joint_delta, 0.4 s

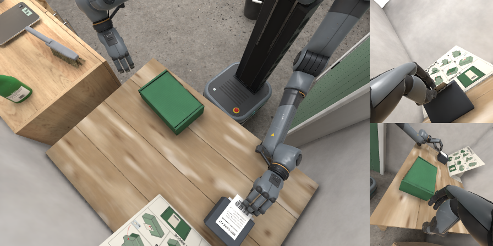R joints 44 28 -15 68 64 -90 -57, 656 -212 136, -3 -10 -99, 23 97 -10, 44, tips 16 17 123, 26 77 125, 6 77 124, -15 77 121. L joints 14 8 28 58 -37 28 36, 669 470 88, 85 12 -51, -50 -8 -86, 0, tips 17 -40 122, 24 -54 124, 6 -54 125, -13 -52 121. Torso joints 710. Base. Camera 783 319 754, -20 -27 -94, -76 65 -2

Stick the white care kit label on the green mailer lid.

R501500499498500501499499t500500500i500500500r500500500 L474511472567484454552500t501493498i500504499m500502499r500502499 B500500500
